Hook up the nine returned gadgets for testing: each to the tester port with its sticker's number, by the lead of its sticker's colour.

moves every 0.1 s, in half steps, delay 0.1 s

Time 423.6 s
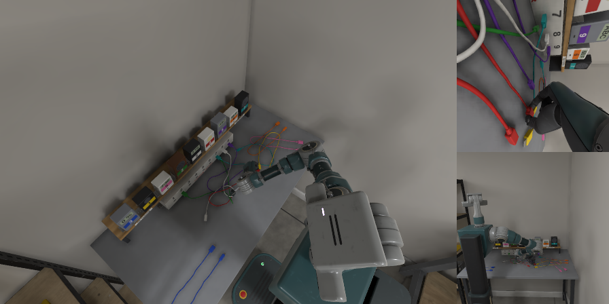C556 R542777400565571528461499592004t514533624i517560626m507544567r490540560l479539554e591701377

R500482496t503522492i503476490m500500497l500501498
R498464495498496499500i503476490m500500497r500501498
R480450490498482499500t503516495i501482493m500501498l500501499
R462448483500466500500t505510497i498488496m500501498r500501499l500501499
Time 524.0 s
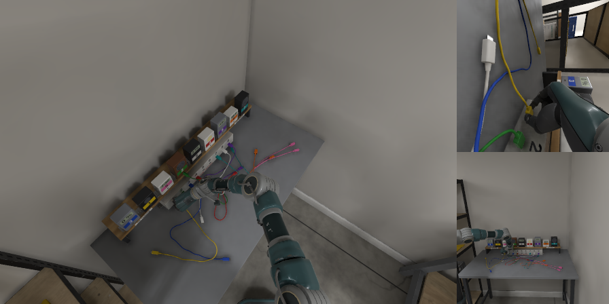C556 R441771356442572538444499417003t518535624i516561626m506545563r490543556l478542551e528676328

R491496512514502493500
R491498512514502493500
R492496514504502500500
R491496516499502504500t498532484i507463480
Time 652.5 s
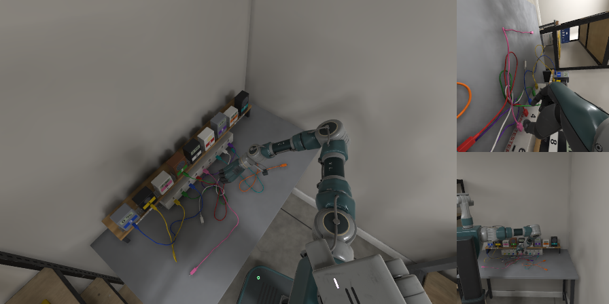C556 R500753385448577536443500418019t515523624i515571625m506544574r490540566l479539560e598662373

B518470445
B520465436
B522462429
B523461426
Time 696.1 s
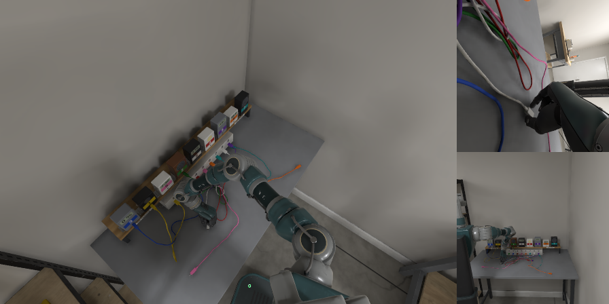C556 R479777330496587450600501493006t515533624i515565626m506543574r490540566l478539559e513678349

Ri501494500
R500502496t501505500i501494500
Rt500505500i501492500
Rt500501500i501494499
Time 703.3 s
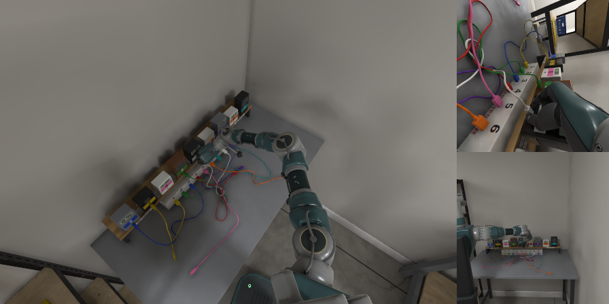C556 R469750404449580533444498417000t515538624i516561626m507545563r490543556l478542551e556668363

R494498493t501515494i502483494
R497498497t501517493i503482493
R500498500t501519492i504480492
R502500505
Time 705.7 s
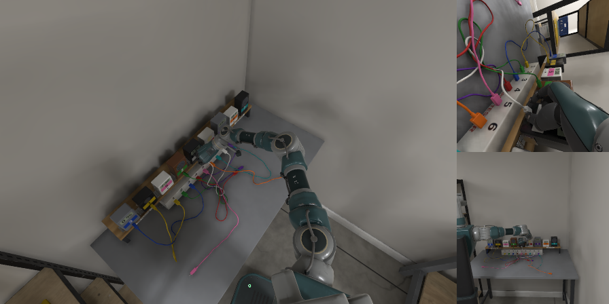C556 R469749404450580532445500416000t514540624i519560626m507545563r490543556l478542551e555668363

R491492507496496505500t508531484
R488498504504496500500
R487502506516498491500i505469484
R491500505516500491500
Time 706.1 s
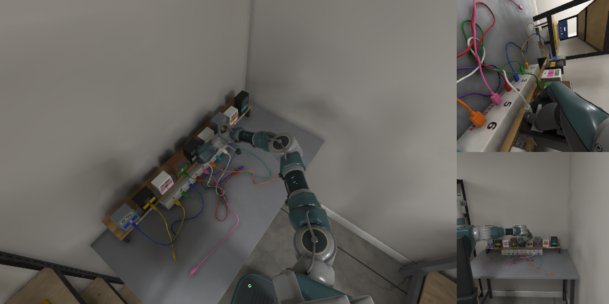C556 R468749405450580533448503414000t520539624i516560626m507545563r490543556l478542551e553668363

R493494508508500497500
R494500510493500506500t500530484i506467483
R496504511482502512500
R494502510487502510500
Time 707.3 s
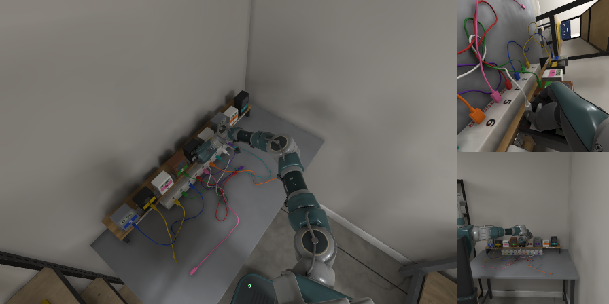C556 R467749405449580532449502414000t520542623i516562626m507545563r490543556l478542551e551669362

hold
R493498508
R490498504
R488496504
hold
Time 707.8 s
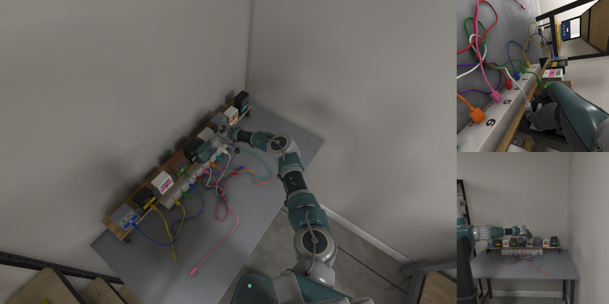C556 R467749405449580532449502414000t520542623i516562626m507545563r490543556l478542551e551669362

R490496503
R496498499499504502500
R500498494497506501500
R504498491
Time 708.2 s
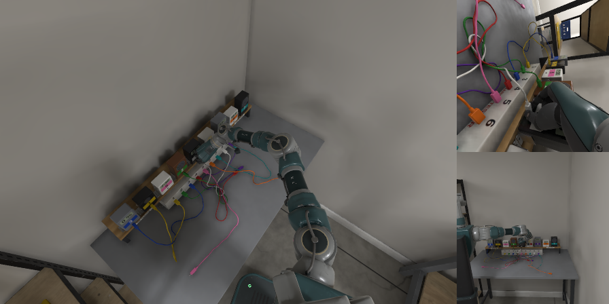C556 R467749405449580532448501415000t520541623i516562626m507545563r490543556l478542551e553669363

R506498490499504502500
R506498491499502502500
Rt498522490i505472488
Rt499523489i505471487
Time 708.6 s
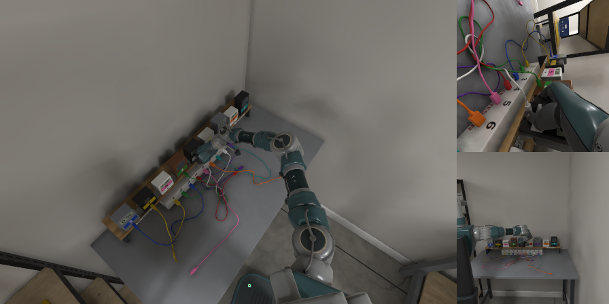C556 R467749405449580533446500416000t520541623i515562626m507545563r490543556l478542551e554668363

Rt500526487i506468485
Rt501530485i506465483
R501496496500500500500
Ri507466483
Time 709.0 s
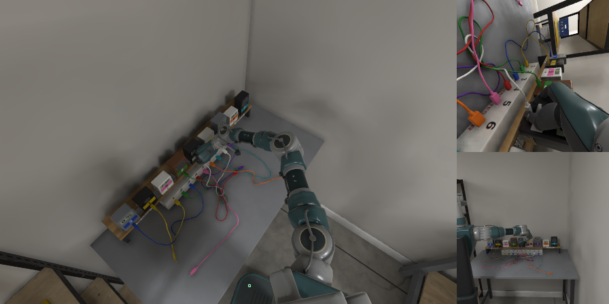C556 R467749405449580533446500416000t519541623i515561626m507545563r490543556l478542551e555668363

hold
hold
R501498496
hold
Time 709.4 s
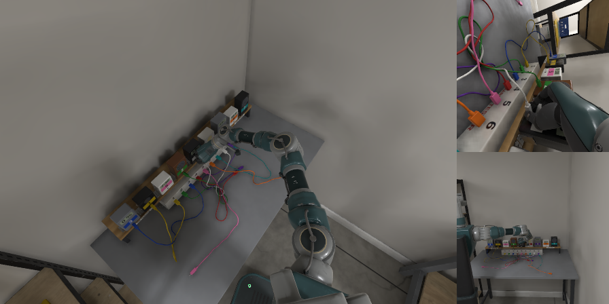C556 R467749405449580533446500416000t519541623i515562626m507545563r490543556l478542551e554668363

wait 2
Rt501528485i507467484
Rt500514494i503483494
Rt500499500i500501500
hold
Rt500499500i500501500
Rt500498500i500501500
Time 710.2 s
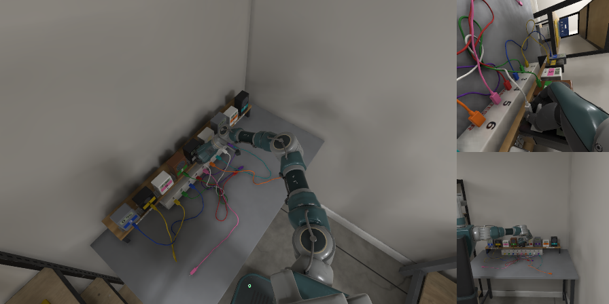C556 R467749405449580533446500416001t520539624i515565626m507545563r490543556l478542551e554669363

Rt500497500i500502500
Rt498488500i500507499m500500502r500499502l500499501
Rt497488501i500506499m500499507r500498506l501498505
Ri500502499m500500506r500498504l500499504
Rt498496501m500500506r500497504l500499503
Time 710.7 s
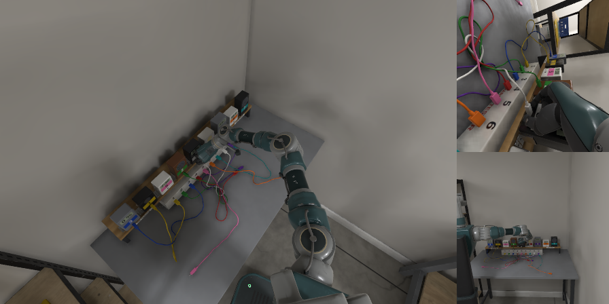C556 R467749405449580533446500416014t517528624i515570625m507544567r490541559l479540554e554669363

Rt498499500i500498500m499500505r500499505l501498503
Rm500499504
R509486488m500500502l501499502
R520470478500498500500m500500502r500500502l500500502
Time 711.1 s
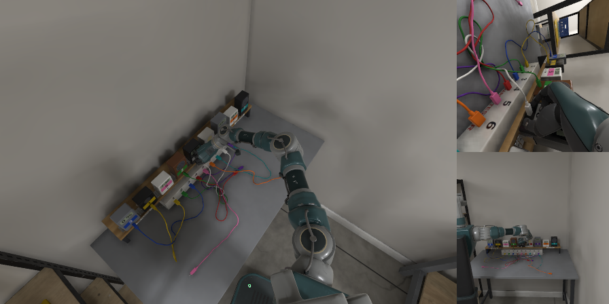C556 R467749405449580533446500416015t515526625i515569625m506543573r490540565l479538557e555668363

R525464454500490500500
R521470425501480503500l500501501
R512484399501470503500l500501501
R504500383501464503500
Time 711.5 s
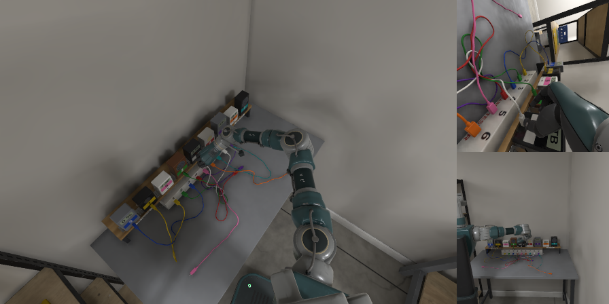C556 R472743393445579528454500411015t515526624i515569625m506543574r490540566l479539559e566663363

R498512374501458503500
R498516374500456504500
R497518374500456504500
R497518374500458504500
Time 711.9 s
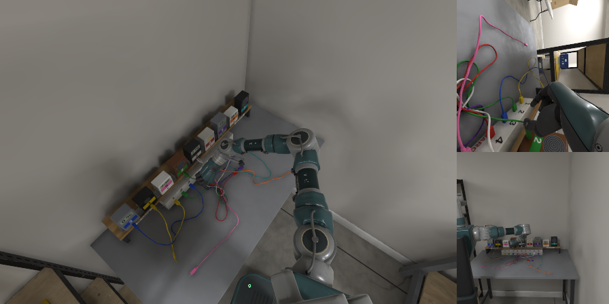C556 R471745366437577511483500401015t515526624i515569625m506543574r490540566l479539560e567664363

R496520376500458504500e469506503
R494522375499458504500
R493526377499456504500
R495530377499456504500
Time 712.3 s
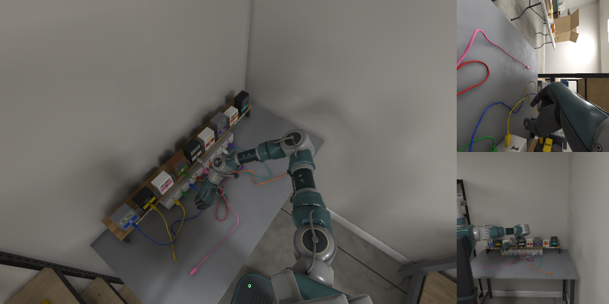C556 R469750339435575490514500401015t515526624i515569625m506543574r490540566l479539560e559666363

R495530377499458504500
R495530377499460504500
R493532377499458504500e425528487
R492534379497458503500e415530481
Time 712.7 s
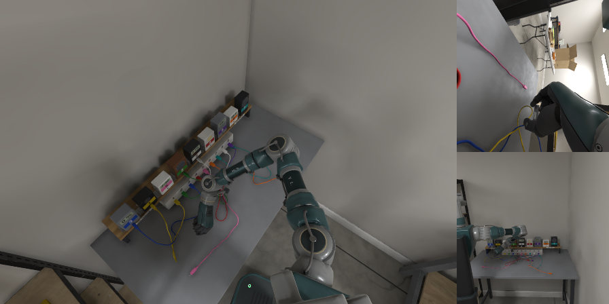C556 R468757313439573470544500410015t515526624i515569625m506543574r490540566l479539560e545672361

R493532383497460503500
R494530392499464504500
R496522412499470504500
R497516436499478502500
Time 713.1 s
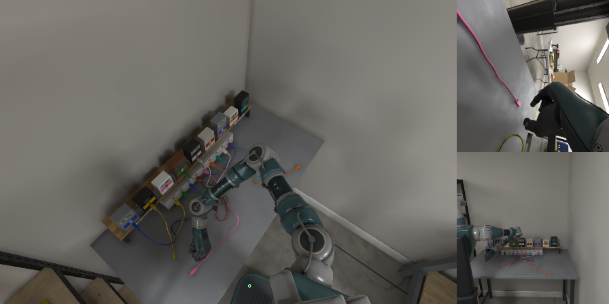C556 R466764288448571452568500426015t515526624i515569625m506543574r490540566l479539560e528679356

R500508463500488500500
R501502486500496500500
R501500496
hold
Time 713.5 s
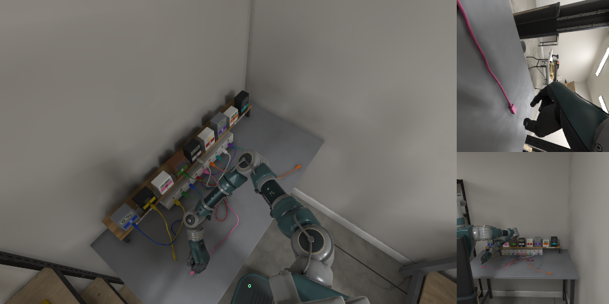C556 R466765282452571448573500432015t515526624i515569625m506543574r490540566l479539560e525681354

hold
R500514496500502500500
R499536493500506500500
R499548491502506501500
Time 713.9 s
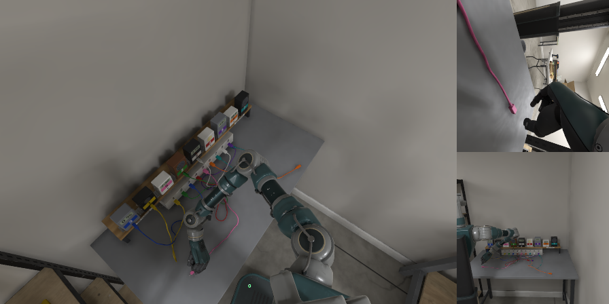C556 R466768282451571448572499431015t515526624i515569625m506543574r490540566l479539560e524683353

R500548494502504501500
R501534496
R501516496500502500500
hold
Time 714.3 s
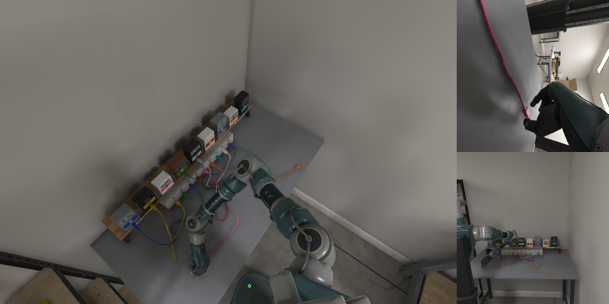C556 R466776281450571450571500429015t515526624i515569625m506543574r490540566l479539560e524688351

hold
Rt500501500
R503500499t500505500i500495500
R504504501502498501500
R504506501502496501500t500505500i500495500
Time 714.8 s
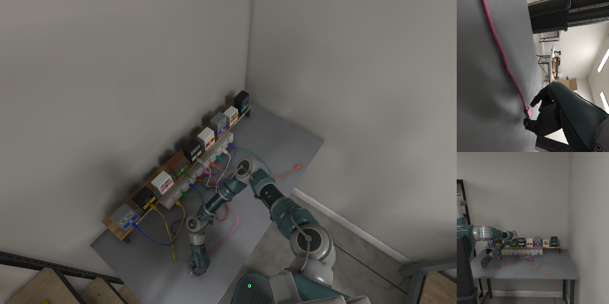C556 R466777281450571450570500429011t515528624i515567626m506543574r490540566l479539560e524688351

R502506501t500504500i500495500
Rt500504500i501495500
R501502498t500504500i501494500
Rt500505500i501493500
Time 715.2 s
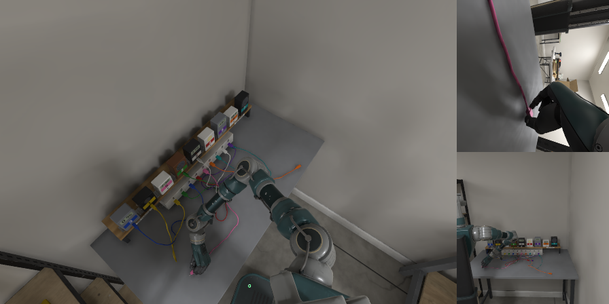C556 R466777281450571450572501430004t515533625i515562626m506543574r490540566l479539560e523688350

Rt500505500i501493500
Rt500502499i501495498
Rt501508497i502489496m500500498r500501499l500500499
Rt502515494i503482493m500500497r500500497l501500497
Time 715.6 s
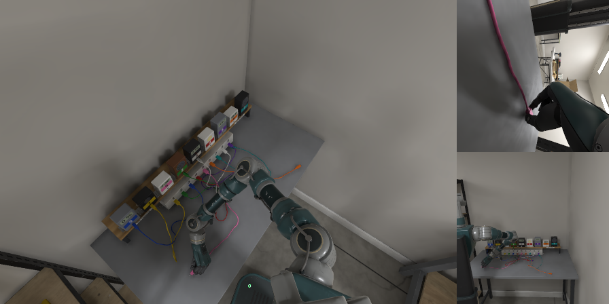C556 R466777281451571450572500430002t515535625i515560627m506543574r490540566l479539560e523688350

Rt502518493i504480492m500500497
Rm500500497r500500497l501500497
Rm500500497r500500497l500500497
R502506501i502480492m500500497
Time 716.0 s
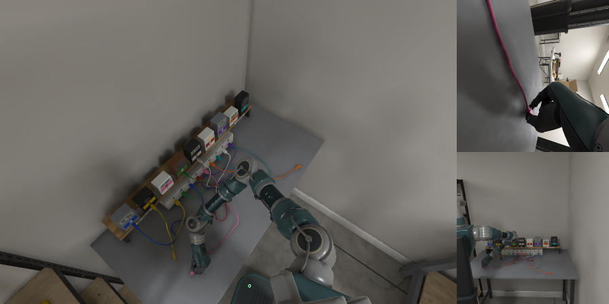C556 R466777281450571449572500430000t515537624i517559626m506544571r491540563l479539556e523688350

R501500498500500500500m500500497r500500497l500500498
R501488498t503520492i503476490m500500497l500501498
R500472500t503518494i504479492m500500497r499500497l500501498
R497456514502508501500t502511496i502486495m500500497r499501497l500501498
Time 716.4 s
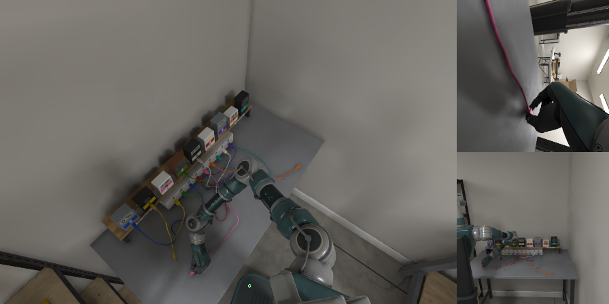C556 R466776281451570449572500430000t515537624i517559626m506544567r491540559l479540553e524687351

R492440531502520501500t502509497i500488496m500500497
R483436553500534500500t502510497m500501498l500501499
R475444574500548500500i501489496m500501498r500502499l500501499
R469452584499556502500t502512497i502488496l500501499
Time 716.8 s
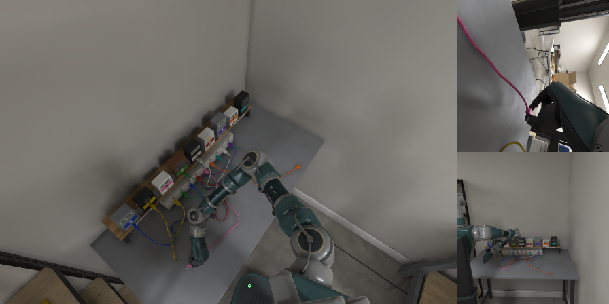C556 R463764291442571460557500418001t515535624i516558626m506544563r490541557l478541552e534678358

R467458588499558502500t502511497i502489496
R464462589500558500500r500501499
R464466591500558500500
R461468592499560502500
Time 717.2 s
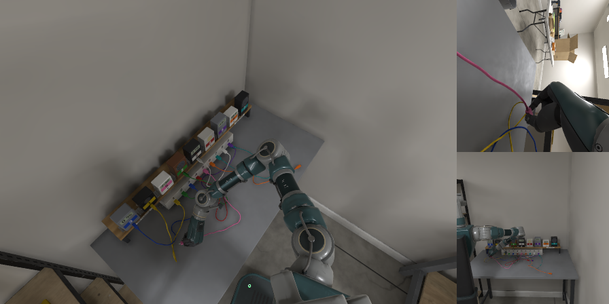C556 R455755311430571487518500402001t516535625i516558626m506545563r490543556l478542551e546673361

R461472592499560502500t501513496i502488496
R461476592500560500500t501515495i502486495
R460478594500562500500t502517494i503483494
R461480588502558501500t502519493i503481493
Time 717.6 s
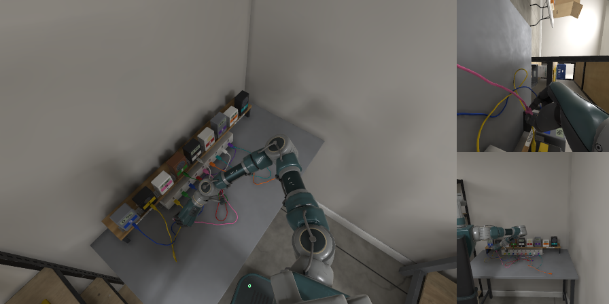C556 R447750333432571518474500403001t515536624i516558626m506545563r490543556l478542551e550669362

R466482579502552501500t502521492i503479492
R471484562500542500500t503523491i504477490
R481488542500530500500
R489494522502516501500
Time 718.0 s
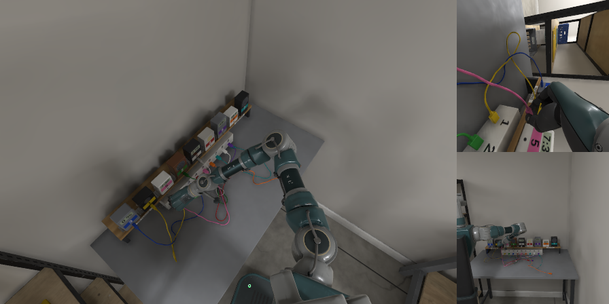C556 R440747350442571541442500418000t515536624i516558626m506545562r490543556l478542551e545663363

R497498507502506501500t502516494i503484494
Rt501511496i502490496
hold
Ri502489496
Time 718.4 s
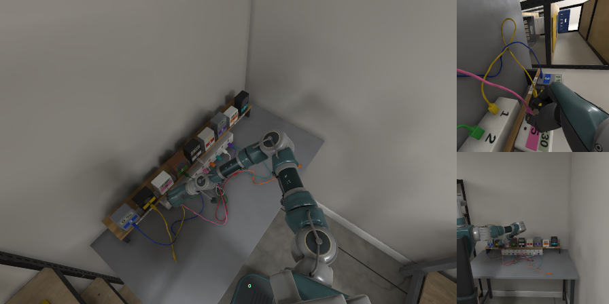C556 R439747353444570544438500421001t515536624i516559626m506545562r490543556l478542551e544662363

Rt501511497
hold
R502496494
hold
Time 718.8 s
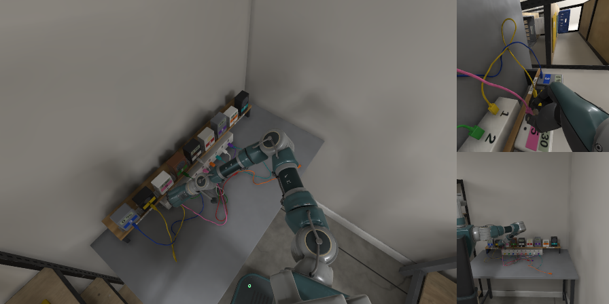C556 R439747353444570544438500421001t515536624i516559626m506545562r490543556l478542551e544662363

hold
hold
R504506510497500497500
R506514522494502493500
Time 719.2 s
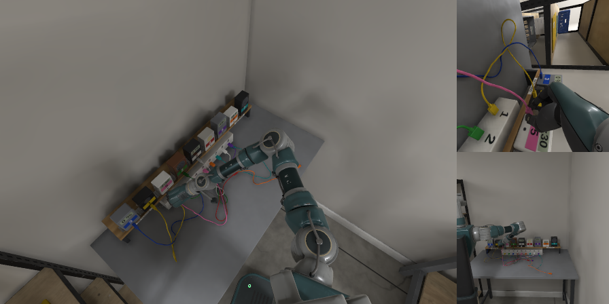C556 R439747352444570544439500421001t515536624i516559626m506545562r490543556l478542551e545662363

R502514529495502491500
R496510526496500494500t501510497i501490497
R493504519
R494502509499500497500
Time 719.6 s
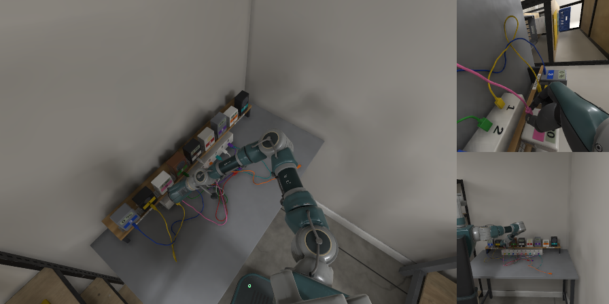C556 R439750359448575541438500422001t515536624i516559626m506545562r490543556l478542551e543664362

hold
hold
R501498496
hold
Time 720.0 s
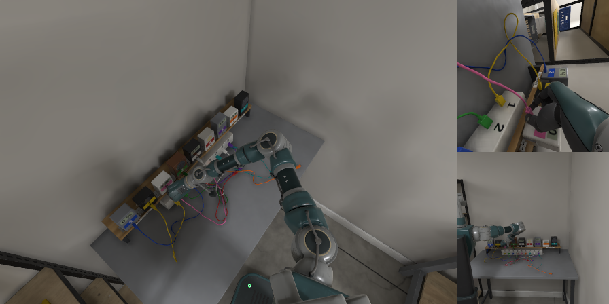C556 R439750360448575541438500422001t515536624i516559626m506545562r490543556l478542551e542663362

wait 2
R497496497501502503500
R494496498503502503500
R494496498
R496496500
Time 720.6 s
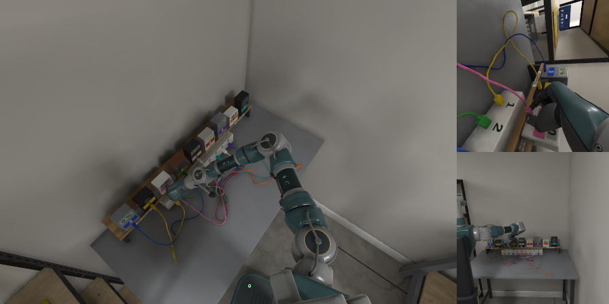C556 R438750360448574542437500422001t515536624i516559626m506545562r490543556l478542551e542664362

R499498502
R503498503
R503498503i502489497
R503498503t501509497i502490497
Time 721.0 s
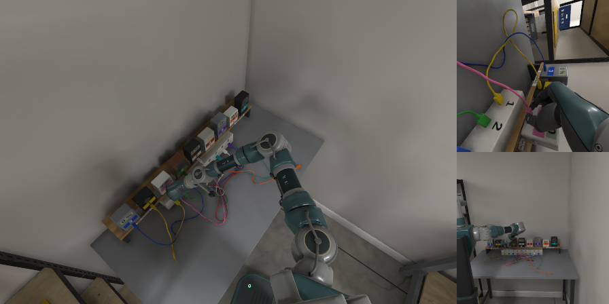C556 R438750361448574542437500422001t516536624i516559626m506545562r490543556l478542551e542664362

R499500502
R497500497t501511496i501488496
R496500494t501513495i501486495
R496500494t501515495i502485495
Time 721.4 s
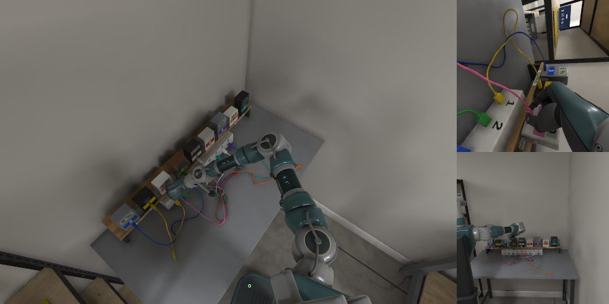C556 R437750360448574542437500422001t516536624i516559626m506545562r490543556l478542551e542664362

R496500499t502517494i503483493
R499500502t502518493i504481492
R503500503t502519493i504480492
R503500503t501519493
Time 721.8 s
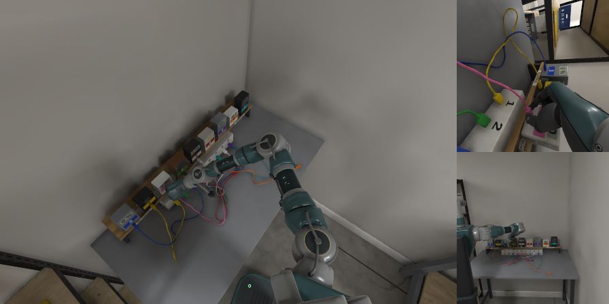C556 R437750361448574543437500422000t516536624i519558626m506545562r490543556l478542551e542665362

R500498500501498498500
R497494497t502517494i499482493
Rt503519493i500480492
R497498497502500501500
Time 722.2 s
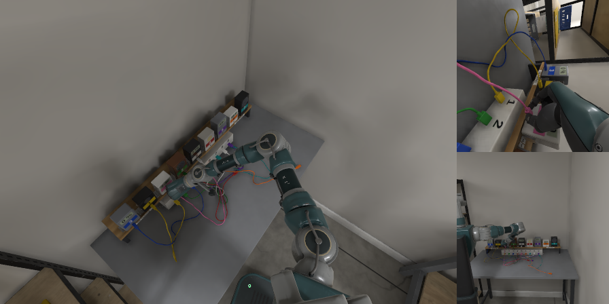C556 R437750361448574542438501422000t516536624i518558626m506545562r490543556l478542551e541664362

R496498499i501480492
hold
hold
hold
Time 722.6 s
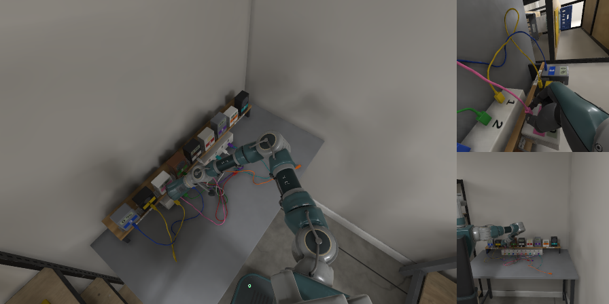C556 R437750361448574543438501422000t516536624i517558626m506545562r490543556l478542551e541664362

hold
hold
R500496500
R503496499
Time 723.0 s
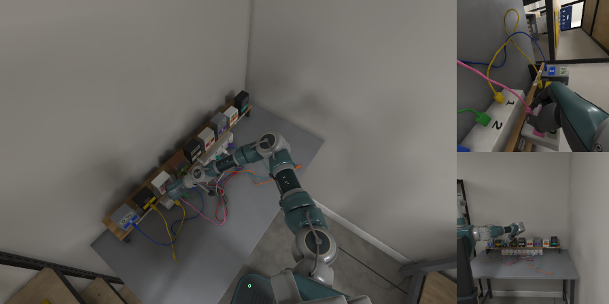C556 R437750361448574542438501421000t516536624i516558626m506545562r490543556l478542551e541664362

R504496495
R507498492t504519493i503481492
R507498492t504517494i502484494
Rt504511497i501490497
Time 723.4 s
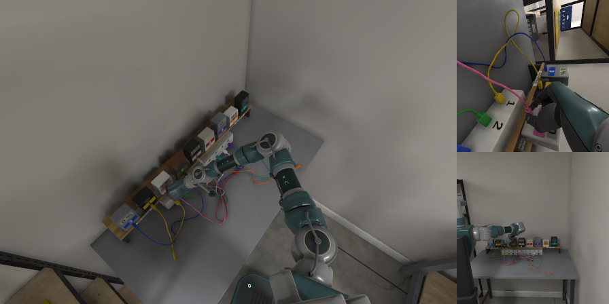C556 R438750360448574543438501422000t516536624i516558626m506545562r490543556l478542551e542664362

Rt502509497i501491497
hold
hold
R500494496497494497500
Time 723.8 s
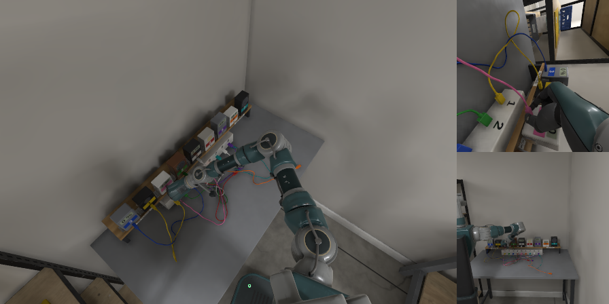C556 R438750360448574543438501422001t517536624i516559626m506545562r490543556l478542551e542664362

R498492495493488495500
R497494497494490498500
R498498499
R501498503
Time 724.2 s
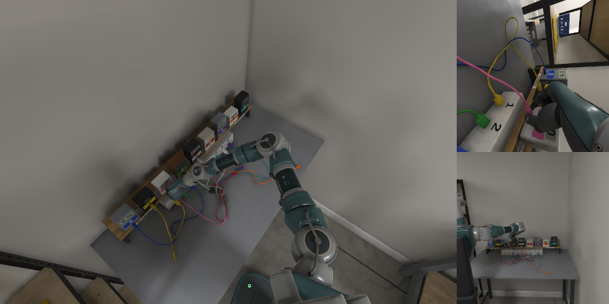C556 R438750360447576537443500418001t517536624i516559626m506545562r490543556l478542551e542664362

R501498503
R503498503
R503498503t499509498
R502500501501500498500
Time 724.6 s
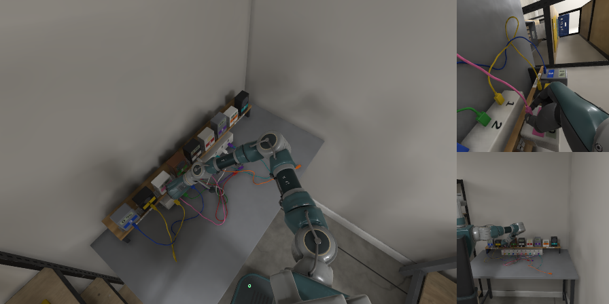C556 R438749361447576537443500418001t517536624i516559626m506545562r490543556l478542551e542664362

R498500495
R494498493t501510497
R494498493t501512496i502489496
R499500497t501514495i502487495
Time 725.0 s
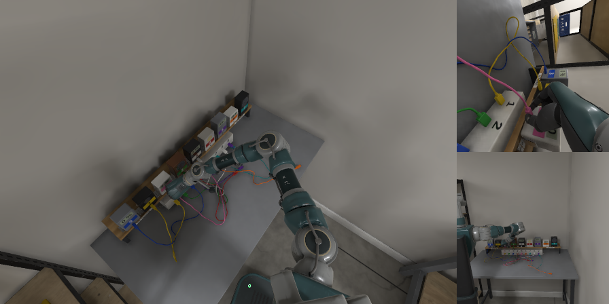C556 R437750361447577537443500418001t517536625i516559626m506545562r490543556l478542551e541664362

R502500501t500515495i502485495
R503500503t500517494i503483494
R503498503502498501500t500514495i503484495
R499496502t500516494i503482493
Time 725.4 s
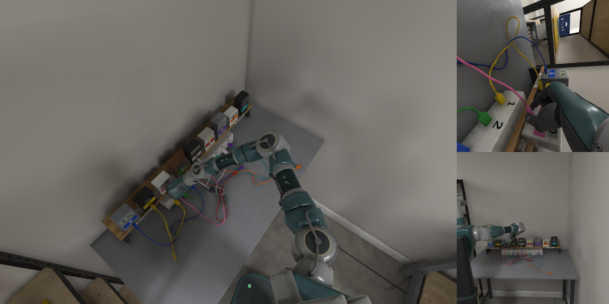C556 R438750361447577537443501418000t516536624i516559626m506545562r490543556l478542551e542664362

R496496500t501518493i503480492
R496496499t501519493i503479492
hold
Ri504480492
